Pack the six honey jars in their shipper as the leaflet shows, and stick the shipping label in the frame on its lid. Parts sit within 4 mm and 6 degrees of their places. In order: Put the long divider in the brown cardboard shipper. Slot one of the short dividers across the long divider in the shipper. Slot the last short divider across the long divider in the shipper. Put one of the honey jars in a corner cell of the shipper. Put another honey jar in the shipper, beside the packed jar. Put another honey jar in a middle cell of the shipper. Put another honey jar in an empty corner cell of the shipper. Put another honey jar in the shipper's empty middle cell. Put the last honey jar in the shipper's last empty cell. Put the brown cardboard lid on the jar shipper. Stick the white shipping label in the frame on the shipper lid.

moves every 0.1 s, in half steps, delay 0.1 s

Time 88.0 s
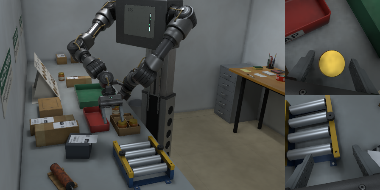C521 R474651555524577441408500462073e415585642 L463678670450585518534500594065e508602590

hold
hold
hold
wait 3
L500482500
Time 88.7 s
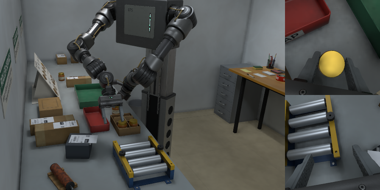C521 R474651555524577441408500462073e415585642 L463678670450585518534500594046e508602590

L500464500
L500446500
L502436501
L502422501
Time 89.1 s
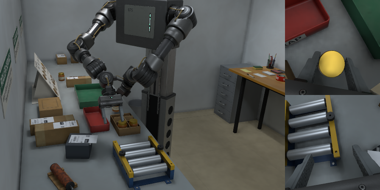C521 R474651555524577441408500462073e415585642 L463670670450585518534500594046e508601589

L502414501e486502518
L505418482e469484511
L510428455498502499500e463462485
L521454430498504499500e499458445
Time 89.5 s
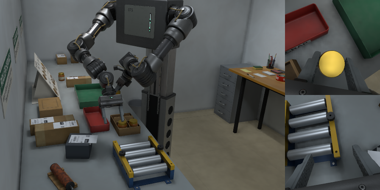C521 R474651555524577441408500462073e415585642 L465652666451585519535500594046e505599589

L530480412498504499500e551472414
L537496402500504500500e599486401
L538498400502504501500
L535498403502506501500
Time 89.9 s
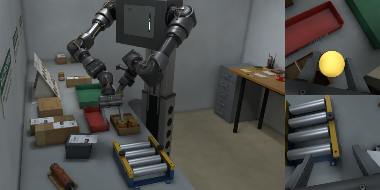C521 R474652555525577441408500462073e415585642 L471649649451585519537500593046e515595575

L532498408500506500500
L525498425
L519498442499502502500
L511500465
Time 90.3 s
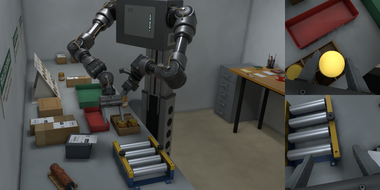C521 R474651555524577441408500462073e415585642 L477649630452585521541500591046e543591559

hold
hold
L499498502
hold
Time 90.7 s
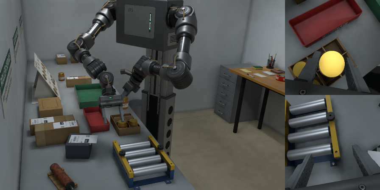C521 R474651555524577441408500462073e415585642 L478649629451585521541500591046e546591559

L493508492
L482520477501502498500
L479536471
L481550472
